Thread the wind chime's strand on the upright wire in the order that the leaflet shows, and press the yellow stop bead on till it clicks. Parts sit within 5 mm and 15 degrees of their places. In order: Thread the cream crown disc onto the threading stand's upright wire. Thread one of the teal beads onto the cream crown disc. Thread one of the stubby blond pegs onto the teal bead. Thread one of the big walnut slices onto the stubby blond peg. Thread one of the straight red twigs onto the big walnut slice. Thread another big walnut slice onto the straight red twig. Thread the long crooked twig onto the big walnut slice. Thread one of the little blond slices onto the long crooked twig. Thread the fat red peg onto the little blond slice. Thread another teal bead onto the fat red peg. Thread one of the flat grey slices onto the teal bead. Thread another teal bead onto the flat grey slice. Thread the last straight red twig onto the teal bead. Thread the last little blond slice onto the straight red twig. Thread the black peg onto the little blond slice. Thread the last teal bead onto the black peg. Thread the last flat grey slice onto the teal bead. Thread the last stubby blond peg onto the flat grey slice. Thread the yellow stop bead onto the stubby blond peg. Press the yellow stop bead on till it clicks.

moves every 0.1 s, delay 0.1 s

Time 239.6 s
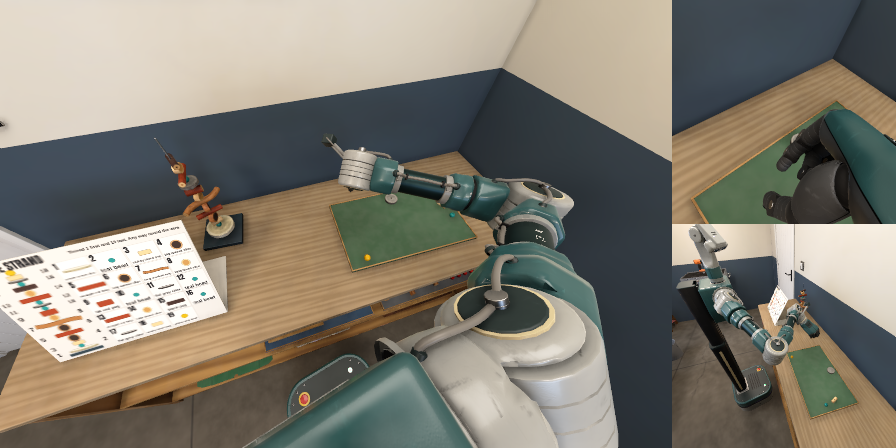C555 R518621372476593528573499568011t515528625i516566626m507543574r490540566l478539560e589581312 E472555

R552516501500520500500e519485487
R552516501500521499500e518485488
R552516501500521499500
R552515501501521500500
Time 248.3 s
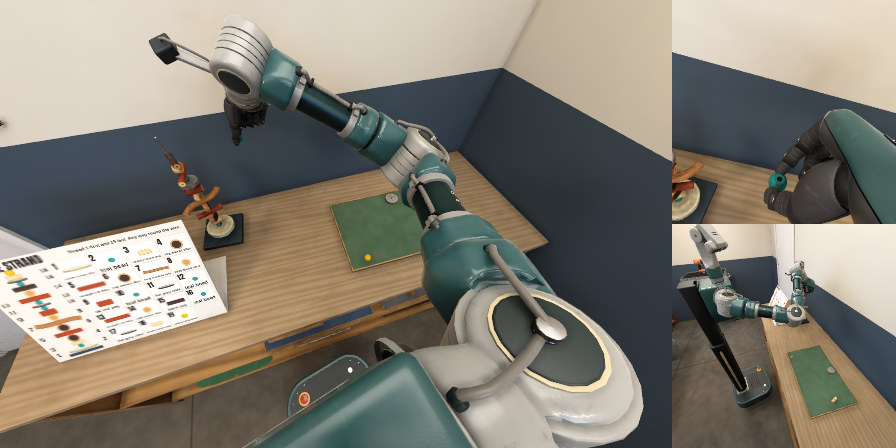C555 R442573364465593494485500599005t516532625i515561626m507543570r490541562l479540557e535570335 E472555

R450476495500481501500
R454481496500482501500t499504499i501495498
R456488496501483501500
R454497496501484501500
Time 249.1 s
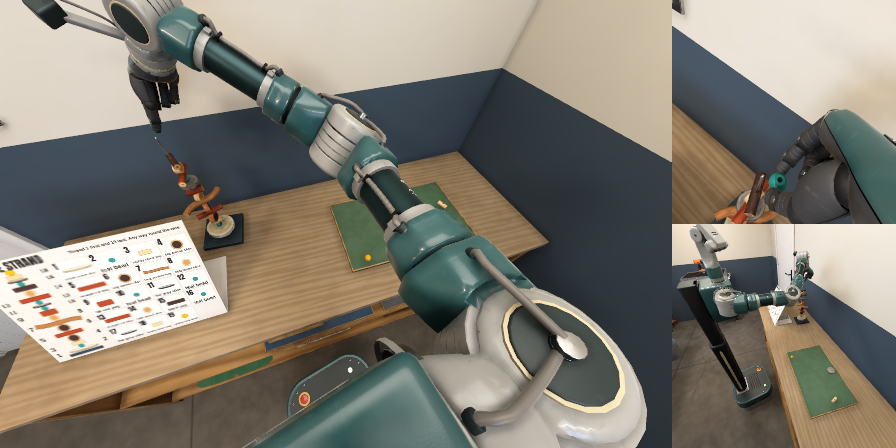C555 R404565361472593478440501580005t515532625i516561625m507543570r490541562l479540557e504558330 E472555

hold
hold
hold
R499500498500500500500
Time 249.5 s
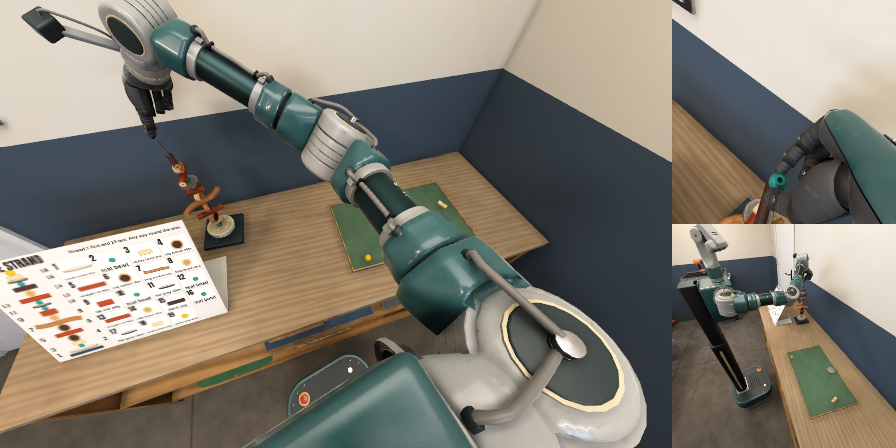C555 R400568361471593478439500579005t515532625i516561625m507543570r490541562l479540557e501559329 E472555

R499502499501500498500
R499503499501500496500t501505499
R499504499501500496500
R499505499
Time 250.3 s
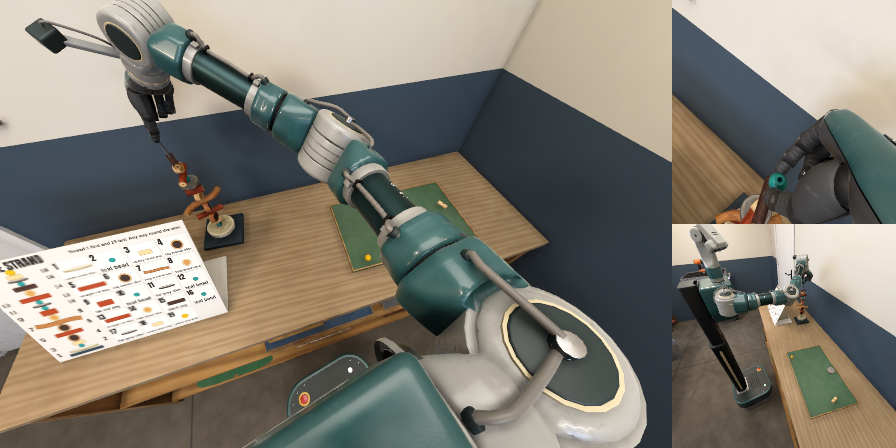C555 R400571361475595479439502579005t515532625i516561625m507543570r490541562l479540557e500559328 E472555

R500505498
R500505498
hold
R499501498
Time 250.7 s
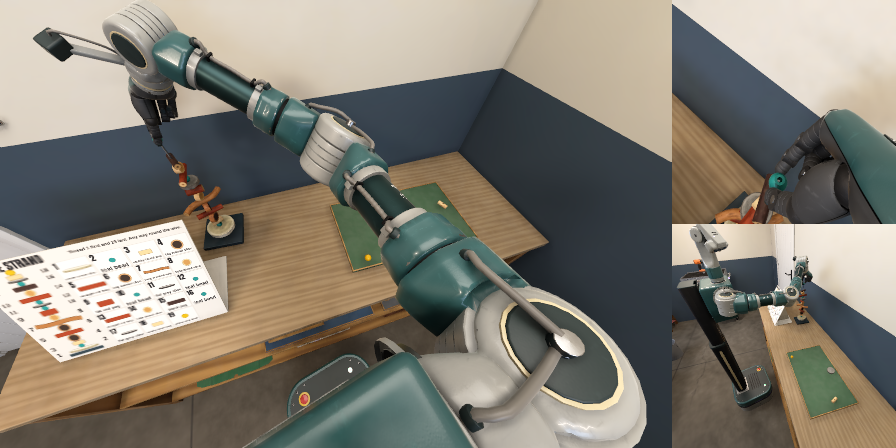C555 R400573361475595479439502579005t515532625i516561625m507543570r490541562l479540557e501560329 E472555

R499500498
hold
R500502498
R500510498
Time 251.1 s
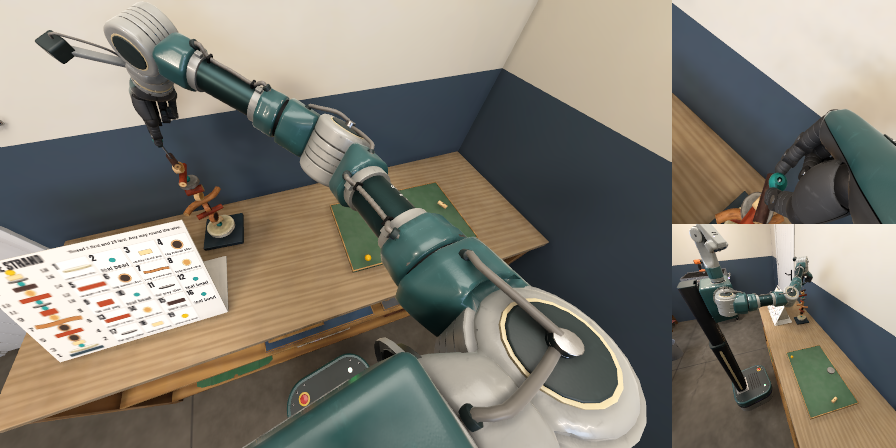C555 R400573361475595479439502579005t515532625i516561625m507543570r490541562l479540557e501561329 E472555

R500519499
R500521499e503511500
R500518499t501504499i500497499e503506501
R500510498t500501500i500499500e502504500
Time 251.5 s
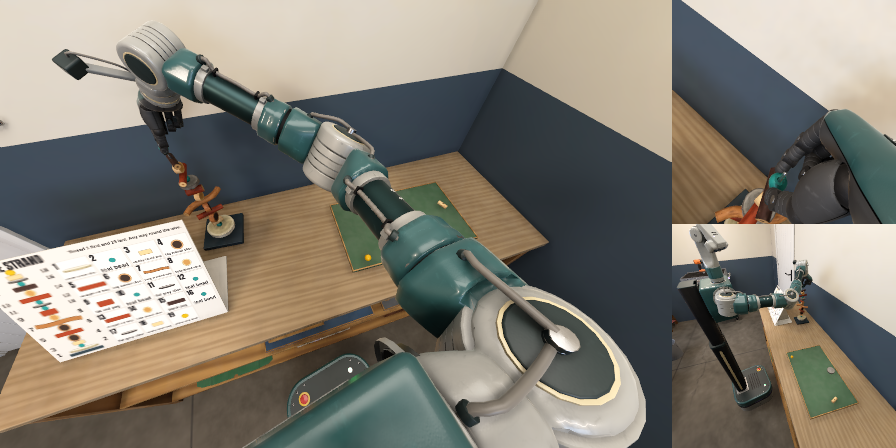C555 R400579361475595479439502579005t515532625i516561625m507543570r490541562l479540557e502564329 E472555

R500505498t500499500i500501500
Rt500498500i500501500
Rt500498500i500502500
Rt500498500i500503500
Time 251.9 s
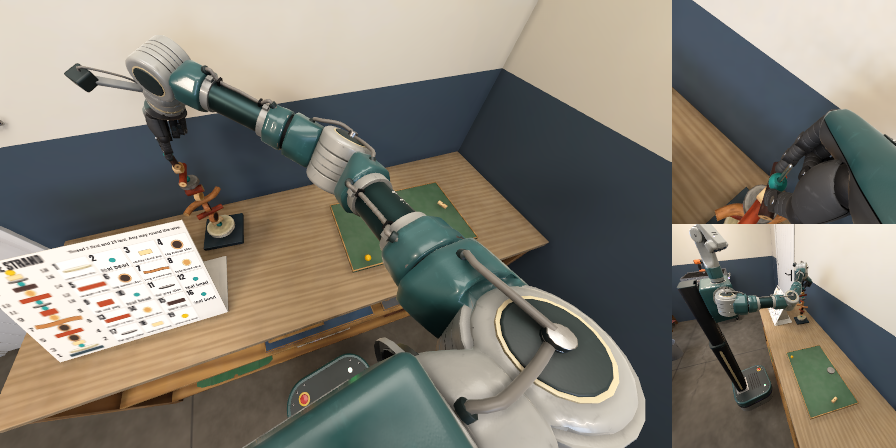C555 R400583361475595479439502579007t515531625i516562626m507543570r490541562l479540557e503566329 E472555

Rt500495500i500505500m500500501r500500501
Rt500497500i499503500m500500502r500500502l500500501
Rl500500502
R506495503m500500502r500500502
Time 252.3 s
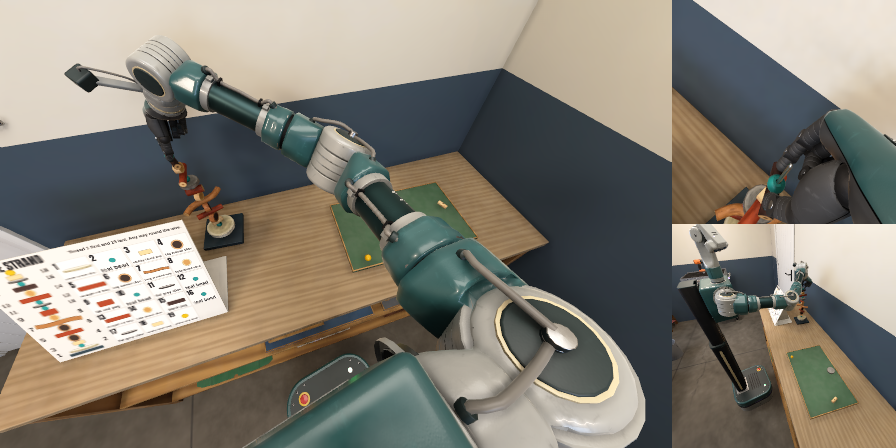C555 R400583361475595479439502579013t515527625i515566626m507543571r490541563l479540557e503566329 E472555

R517488512m500500502
R531489517500503500500r500499501l500499501
R541502515500507500500r500499501
R547516511500510500500t500497500i500504500
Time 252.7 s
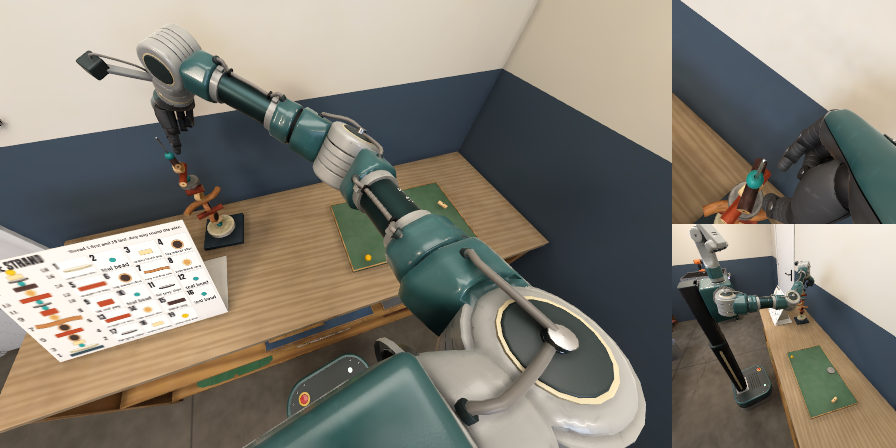C555 R407579366475595479440502580013t515526625i515566626m507543573r490541565l478540559e507565331 E472555

R550522509500512501500t500491500i500510500
R550523508500512501500t500486500i500514500e549520504
R551524507500512500500t500489499l501500500
R551524508500512500500t500493499
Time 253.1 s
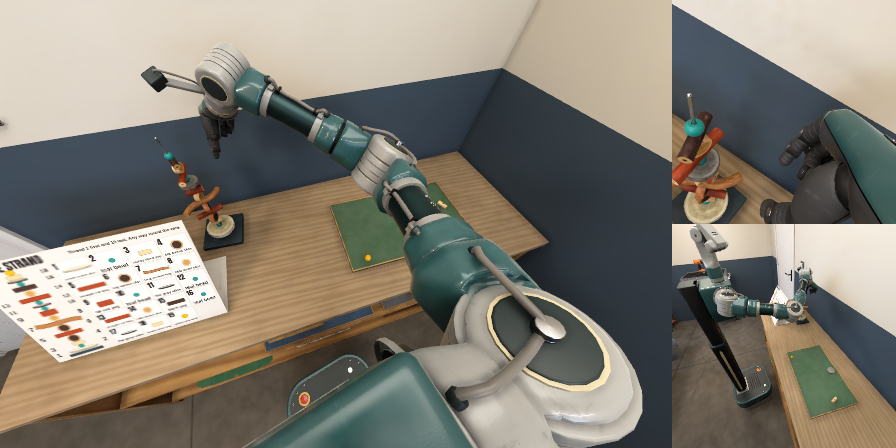C555 R426587371471594484454501589026t515519625i515576626m507543574r490540566l478539559e526574334 E472555

R551524508500513500500i500502500
R550524508500513500500
R550524508500512500500
R550524509500512500500
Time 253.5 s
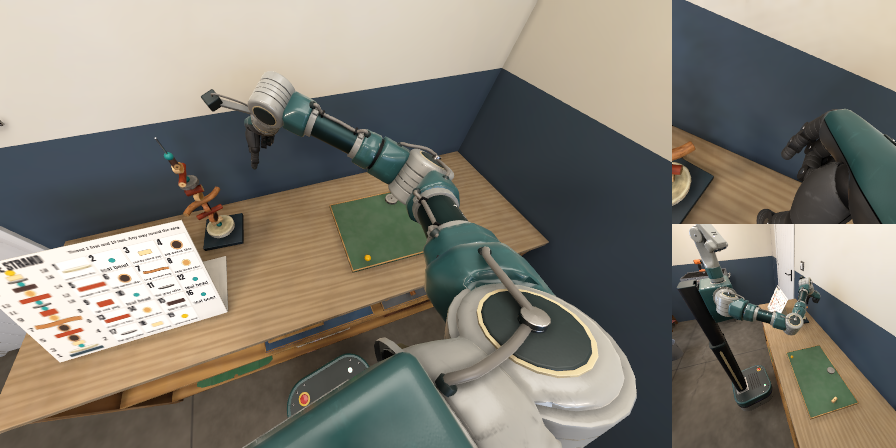C555 R447597375468594490470500596035t515512624i515581626m507543574r490540566l479539559e545581332 E472555

R551524509501512500500e544506487
R551524508501512500500
R551523508500512500500
R550524508500512501500
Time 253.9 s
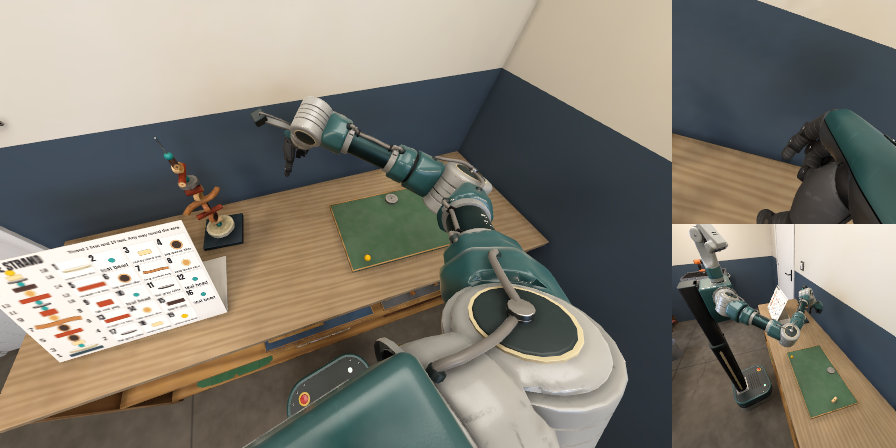C555 R468607380466594496487499599036t515512624i515581626m507543574r490540566l479539559e563584326 E472555

R550524508500513501500
R551524508500513500500
R551523509500512500500
R551524508500512500500e531491482
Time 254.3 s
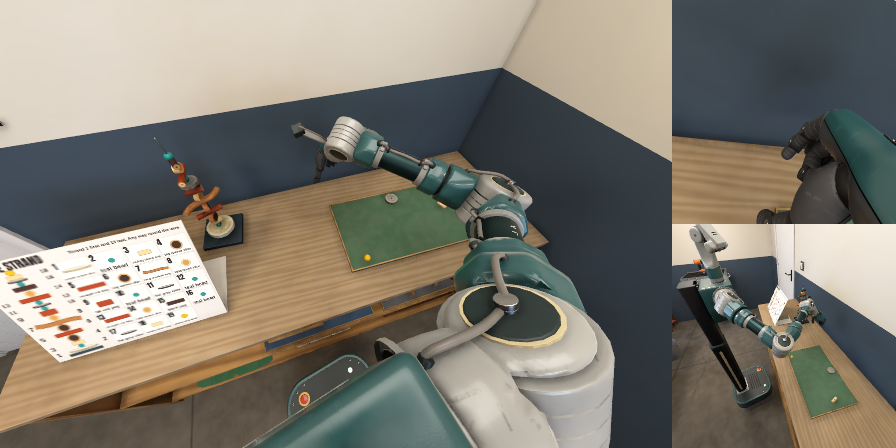C555 R488617384465593502505499600036t515512624i515581626m507543574r490540566l479539559e578585319 E472555

R550524508501513501500
R550523508501513500500
R550524508500512500500
R551523509500512500500
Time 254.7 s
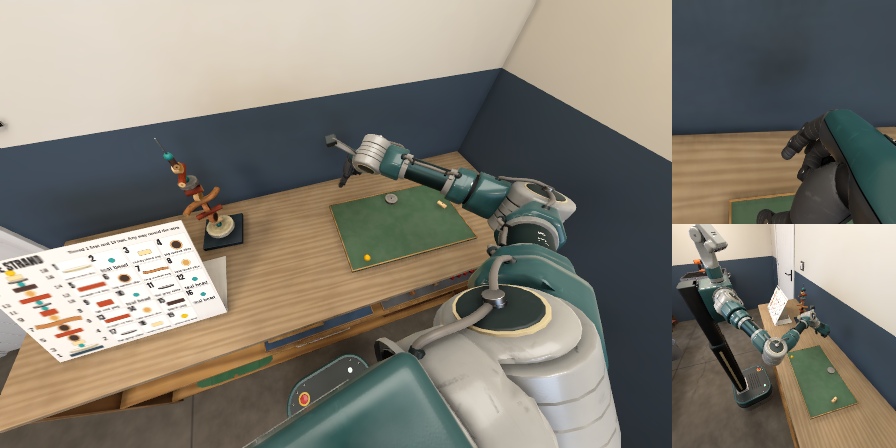C555 R509627388465593509522499597036t515512624i515581626m507543574r490540566l479539559e589581311 E472555

R551524508501513501500
R551523508501513501500
R550523508500513500500
R551523509500512500500
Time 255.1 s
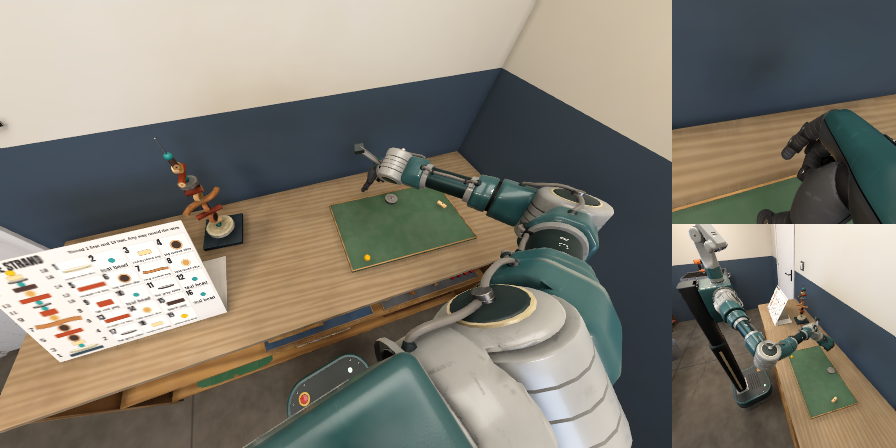C555 R530637392465593515539499592036t515512624i515581626m507543574r490540566l479539559e597578305 E472555

R550524509501512500500e508494493
R545527507501511500500
R535531505500509500500
R522535502500506500500
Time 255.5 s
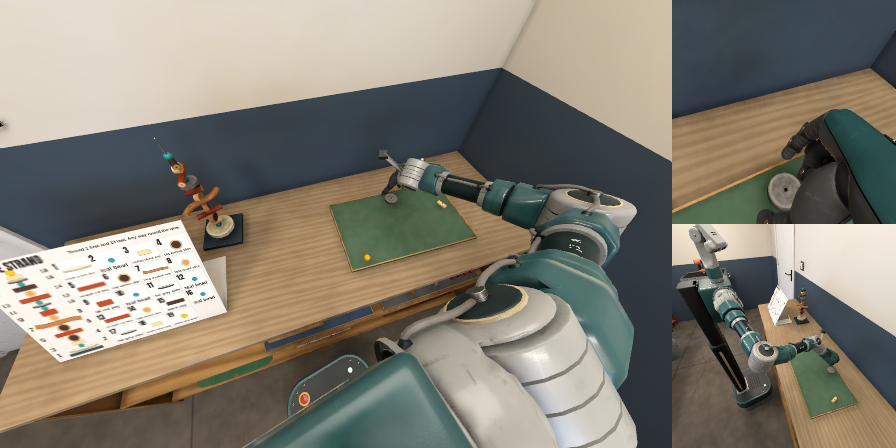C555 R550647397468592521554499584036t515512624i515581626m507543574r490540566l479539559e600576302 E472555

R510532501
R502523499
hold
hold
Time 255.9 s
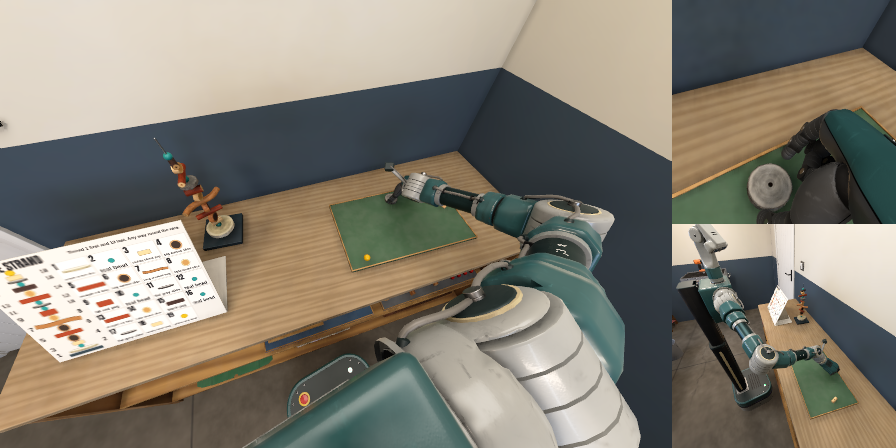C555 R556660398469592523558500581036t515512624i515581626m507543574r490540566l479539559e597582302 E472555

hold
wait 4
R500498499
hold
hold
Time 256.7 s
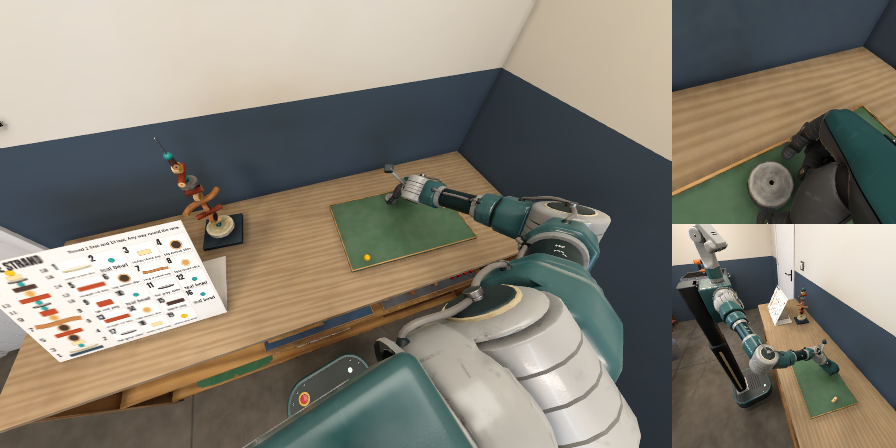C555 R556661398469592523558499581036t515512624i515581626m507543574r490540566l479539559e597582302 E472555

R499499499
R499500499
R499501500
R499503501
R498504501
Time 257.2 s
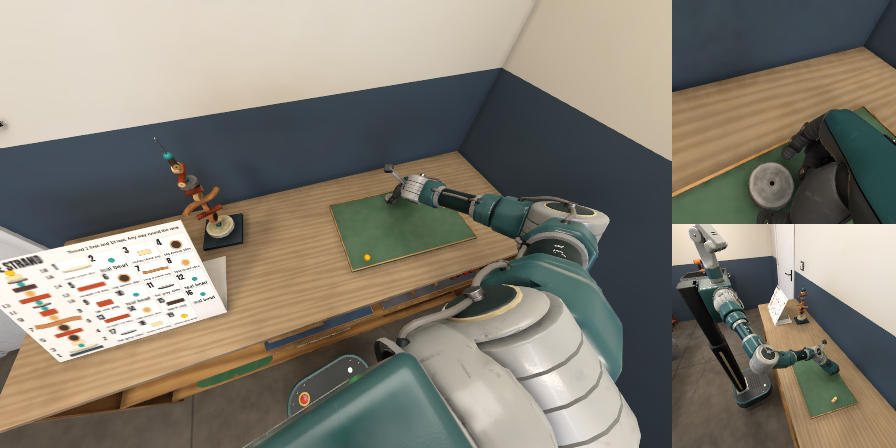C555 R556661399469592523558499581036t515512624i515581626m507543574r490540566l479539559e597583302 E472555

R498504501
R498504501
R499504500
R500505499
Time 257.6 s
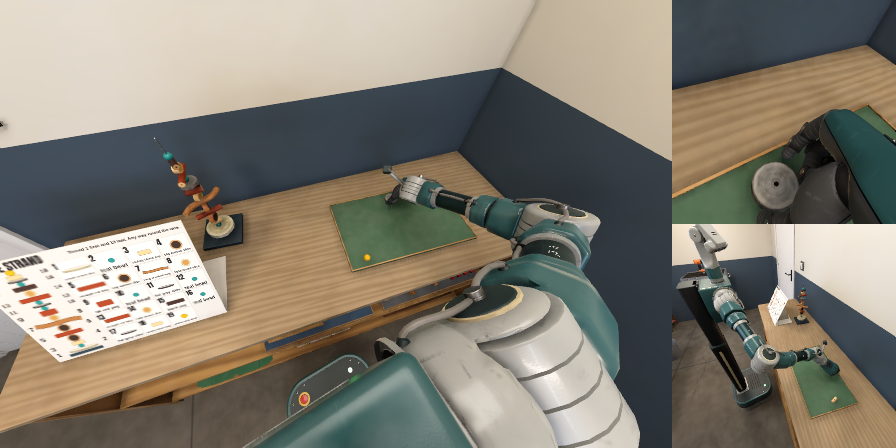C555 R555663399469592523558499581036t515512624i515581626m507543574r490540566l479539559e596585303 E472555

R500505499
R499505499
R499504498
R499499498
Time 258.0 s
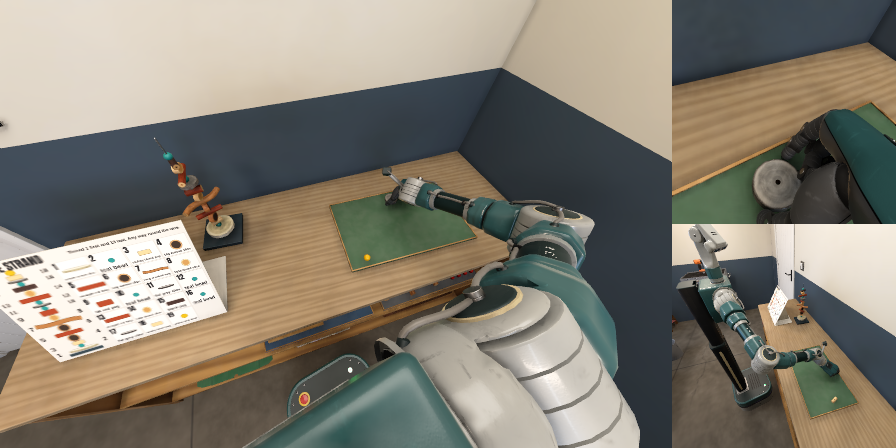C555 R555665400469592523558499581036t515512624i515581626m507543574r490540566l479539559e595586303 E472555

hold
hold
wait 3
Rt500504501i500497500
Rt500506500i500495499
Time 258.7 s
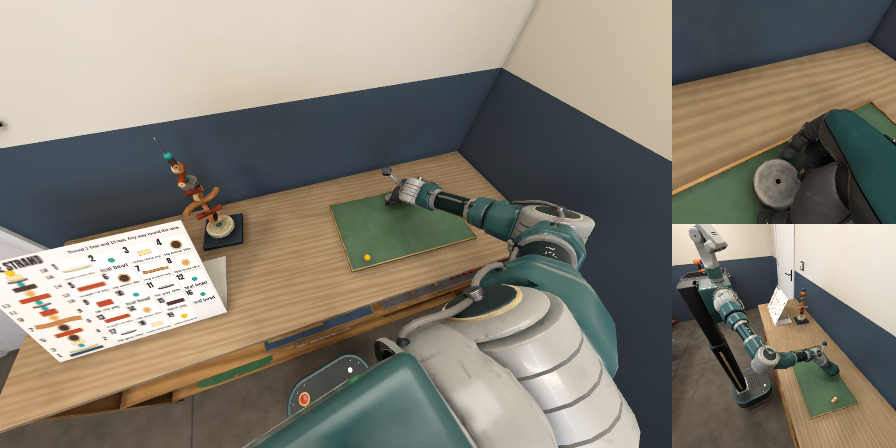C555 R555665399469592523558499581036t515512624i515581626m507543574r490540566l479539559e595586303 E472555

Ri500495500
Ri500495500
Rt500502500i500497500
Rt500507499i501493499m500500498r500501498l500500498
Rt500509499i501492499m500500497r500500497
Rt500510499i501491499m500500497r500500497l501500497
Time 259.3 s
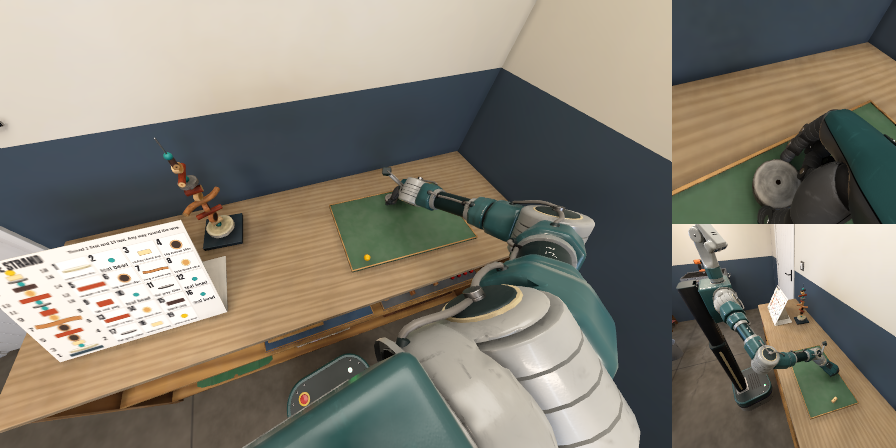C555 R555665400469592523558499581030t515515624i515577625m507543573r490540565l479539559e595586303 E472555

Rm500500497r500500497
Rm500500497r500500497l501501497
Rm500500497r500500497
R500497499
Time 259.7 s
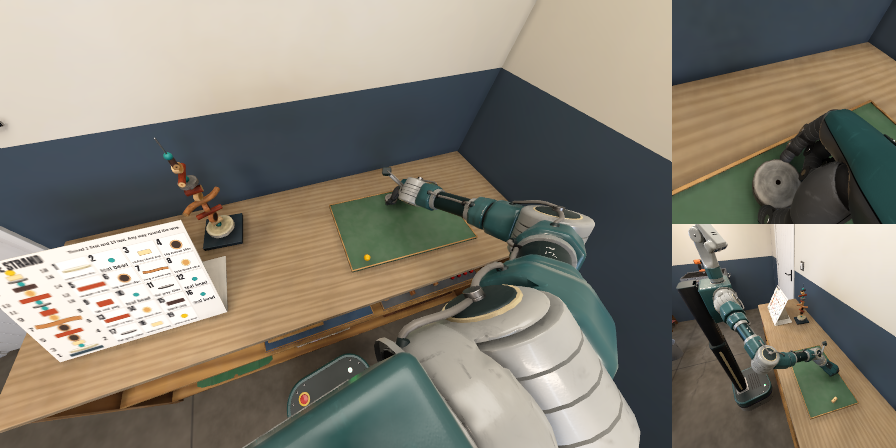C555 R555665399469592523558500581029t515516624i515576625m507544569r490540561l479540555e595586303 E472555

R499483499m500500497r500500497l500500498
R496467498
R486459496500497500500t501510499m500500497r500501498l500500498
R473461492500493500500
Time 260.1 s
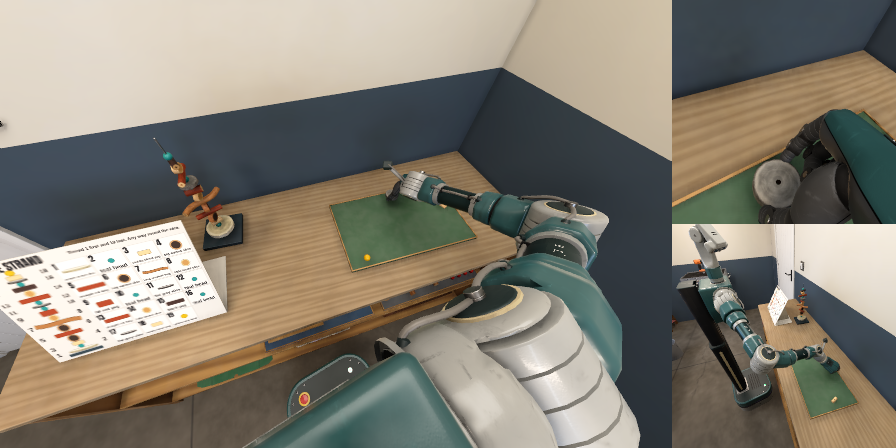C555 R554657399469592523558499581029t515516624i515576625m507544565r491540558l479540553e597583302 E472555

R461464490500490500500
R456467489500489500500m500501499r499501499l500501499
R453468489500489500500
R453469488500489500500
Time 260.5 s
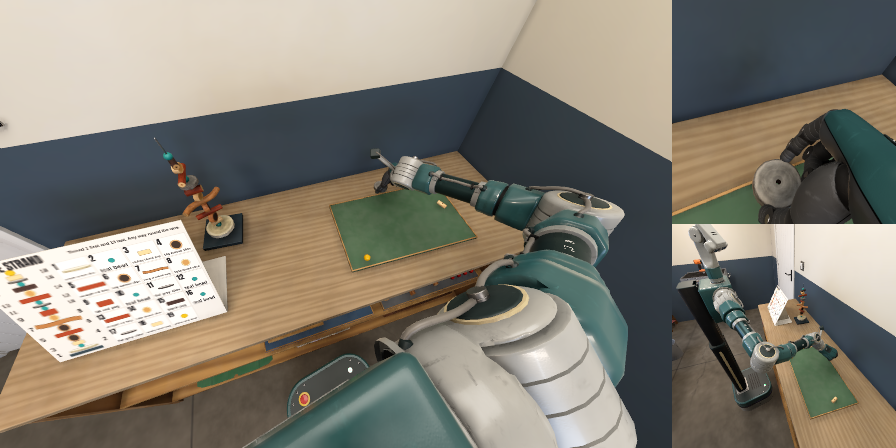C555 R539642395467592519547499588029t515516624i515576625m507544564r490541557l479541552e598578304 E472555

R453469488500489500500m500501499r500501499l500501499
R453469488500489501500e490500511
R453468489500488501500
R454468489500488500500
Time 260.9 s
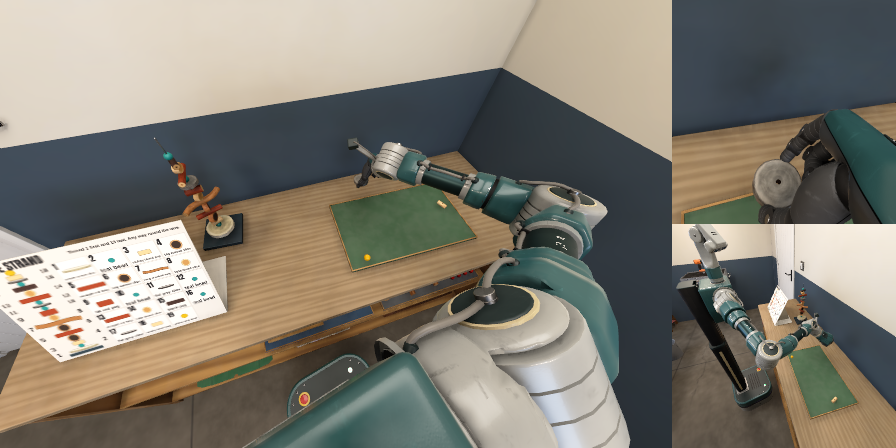C555 R520630391464592513532499595030t515516624i515576625m507545563r490542556l478542551e595579307 E472555

R453469488500489500500
R453468488500489500500
R453468488500488500500
R453468489500488500500
